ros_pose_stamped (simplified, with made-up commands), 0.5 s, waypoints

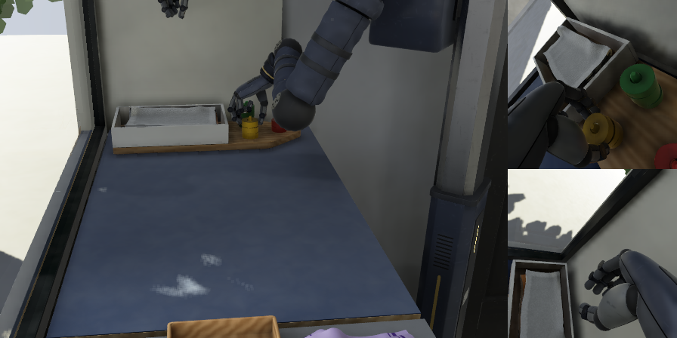R 623 195 1293, 0 0 -100, 99 13 0, 20, tips 15 29 124, 21 64 125, 4 65 125, -13 65 121, -28 66 109. L 454 97 1006, 0 0 -100, -90 -43 1, 40, tips 15 -17 125, 24 -72 126, 6 -73 125, -10 -41 65, -21 -40 58. Base. Camera -416 1414 1544, 50 -77 -40, -84 -55 1
right_pose: {position: {x: 0.6229, y: 0.1953, z: 1.2933}, orientation: {x: 0.661, y: 0.750, z: 0.001, w: 0.002}}
right_gripper: {position: 0.0201}
right_thumb: {thumb_x: 0.0149, thumb_y: 0.0293, thumb_z: 0.1244}
right_index: {index_x: 0.0209, index_y: 0.0640, index_z: 0.1251}
right_middle: {middle_x: 0.0039, middle_y: 0.0647, middle_z: 0.1250}
right_ring: {ring_x: -0.0129, ring_y: 0.0646, ring_z: 0.1214}
right_little: {little_x: -0.0275, little_y: 0.0664, little_z: 0.1089}
left_pose: {position: {x: 0.4544, y: 0.0967, z: 1.0056}, orientation: {x: 0.845, y: -0.534, z: 0.000, w: 0.003}}
left_gripper: {position: 0.0404}
left_thumb: {thumb_x: 0.0151, thumb_y: -0.0170, thumb_z: 0.1248}
left_index: {index_x: 0.0242, index_y: -0.0721, index_z: 0.1255}
left_middle: {middle_x: 0.0062, middle_y: -0.0727, middle_z: 0.1251}
left_ring: {ring_x: -0.0096, ring_y: -0.0406, ring_z: 0.0653}
left_little: {little_x: -0.0214, little_y: -0.0396, little_z: 0.0584}
base: {forward: 0.0000, left: 0.0000, turn_left: 0.000}

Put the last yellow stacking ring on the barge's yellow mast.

right_pose: {position: {x: 0.6229, y: 0.1954, z: 1.2932}, orientation: {x: 0.661, y: 0.750, z: 0.001, w: 0.002}}
right_gripper: {position: 0.0199}
right_thumb: {thumb_x: 0.0150, thumb_y: 0.0290, thumb_z: 0.1244}
right_index: {index_x: 0.0210, index_y: 0.0643, index_z: 0.1249}
right_middle: {middle_x: 0.0039, middle_y: 0.0646, middle_z: 0.1251}
right_ring: {ring_x: -0.0130, ring_y: 0.0647, ring_z: 0.1214}
right_little: {little_x: -0.0275, little_y: 0.0665, little_z: 0.1089}
left_pose: {position: {x: 0.4544, y: 0.0969, z: 1.0057}, orientation: {x: 0.845, y: -0.534, z: 0.000, w: 0.003}}
left_gripper: {position: 0.0540}
left_thumb: {thumb_x: 0.0150, thumb_y: -0.0101, thumb_z: 0.1248}
left_index: {index_x: 0.0242, index_y: -0.0814, index_z: 0.1256}
left_middle: {middle_x: 0.0062, middle_y: -0.0809, middle_z: 0.1251}
left_ring: {ring_x: -0.0096, ring_y: -0.0406, ring_z: 0.0645}
left_little: {little_x: -0.0211, little_y: -0.0394, little_z: 0.0577}
